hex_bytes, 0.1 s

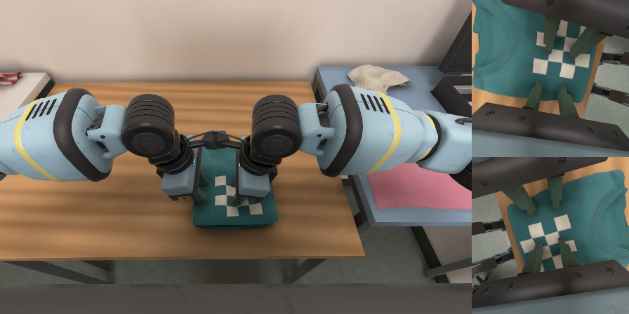R 2 444 230, -26 96 0, 0 0 100, 31. L -71 445 233, 26 97 0, 0 0 -100, 30. Base. Head 0 54. Camera 513, 0 81 59, 100 0 0

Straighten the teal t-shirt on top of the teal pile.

800800800800800800BE1800800800800800800BAC800800800800800
